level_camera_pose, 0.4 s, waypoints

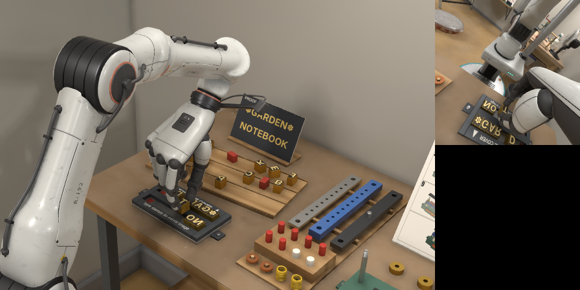R -50 804 1117, -2 100 -3, -67 -4 -75, 8, tips 22 46 176, 22 86 178, 10 64 89, -15 60 80, -31 60 72. Base. Camera 870, 1 52 86, 100 -3 0
R488701529498600497433496425008t500500500i500500500m500500500r500500500l500500500 B500500500

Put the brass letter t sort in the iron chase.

R488704529495600496434494425000t501512497i502489496r500500501l501500500
